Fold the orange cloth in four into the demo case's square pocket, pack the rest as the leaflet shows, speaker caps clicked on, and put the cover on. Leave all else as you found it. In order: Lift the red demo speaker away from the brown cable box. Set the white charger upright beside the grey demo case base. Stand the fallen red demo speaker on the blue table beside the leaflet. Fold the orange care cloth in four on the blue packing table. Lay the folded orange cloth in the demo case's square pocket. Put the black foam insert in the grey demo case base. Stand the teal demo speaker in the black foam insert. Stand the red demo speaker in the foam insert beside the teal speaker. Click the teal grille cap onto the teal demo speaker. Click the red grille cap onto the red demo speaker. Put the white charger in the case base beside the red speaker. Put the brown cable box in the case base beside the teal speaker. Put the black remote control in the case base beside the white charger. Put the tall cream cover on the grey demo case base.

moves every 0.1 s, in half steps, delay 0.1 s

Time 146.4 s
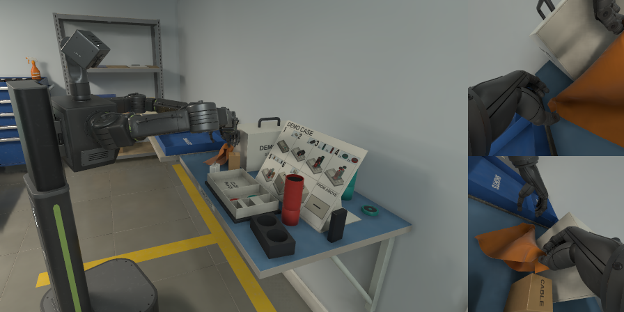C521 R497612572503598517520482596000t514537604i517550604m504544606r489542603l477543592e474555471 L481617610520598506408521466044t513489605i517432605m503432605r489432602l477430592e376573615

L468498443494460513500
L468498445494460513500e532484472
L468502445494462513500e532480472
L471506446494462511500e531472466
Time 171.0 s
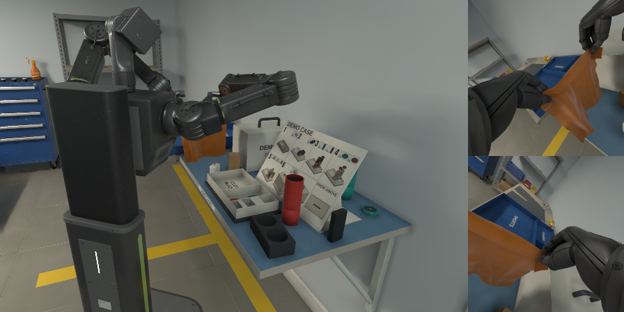C521 R487575575497597524487476596000t514537603i517550604m504544606r489542603l477543592e538532483 L445575558526594521494523403000t514454602i519443605m503452605r489452602l477451592e370499543

hold
hold
hold
R498518498498500498500 L496518499498502500500
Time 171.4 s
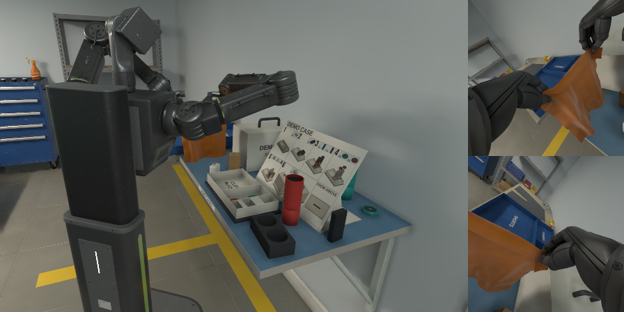C521 R487575575497597524487476596000t514537603i517550604m504544606r489542603l477543592e538532483 L445575558526594521494523403000t514454602i519443605m503452605r489452602l477451592e370499543

R496538501496500499500 L494540499494502501500
R494560511492500499500 L490560510492502501500
R488570526490500500500 L486570523492502501500e506538535
R481570542492500499500 L479570542492502501500e492542538
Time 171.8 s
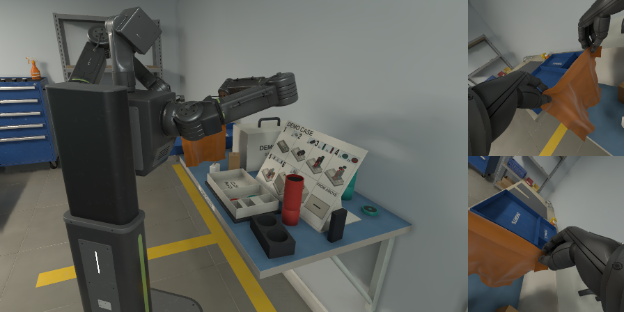C521 R487582576497598520487479597000t514537603i517550604m504544606r489542603l477543592e538533485 L444582558526595518493520402000t514454602i519443605m503452605r489452602l477451592e371502545

R473568555494498499500 L475568555492502501500e482544538
R470564562494500499500 L470564562494502501500
R470564564494500499500e459512584 L470564564494502501500e463562545
R473562565494500499500 L470564564e455572548
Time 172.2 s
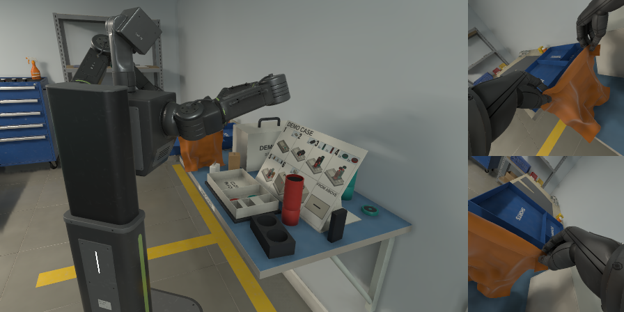C521 R483594586498599515486484598000t514537603i517550604m504544606r489542603l477543592e533535497 L440594568525596513491515402000t514454602i519443605m503452605r489452602l477451592e369510552

R473562565496500499500 L471562566494500501500e449580547
R471560566496500499500 L469560568494500501500e441590545
R471556566496500499500 L469556568494502499500e437588535
R471550568494500499500 L471552568494502499500e442582526
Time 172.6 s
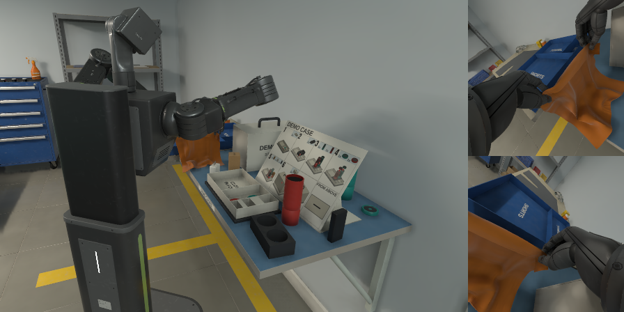C521 R477607599498599511486489598000t514537603i517550604m504544606r489542603l477543592e523539513 L435607581525597508490511401000t514454602i519443605m503452605r489452602l477451592e358527561

R471546568494500499500 L471546568494502501500e444574518
R471540568494500499500 L471540568494502501500
R471536568494500499500 L471536568494502501500e459554507
R471532568494500499500 L471532568494502501500e464546504
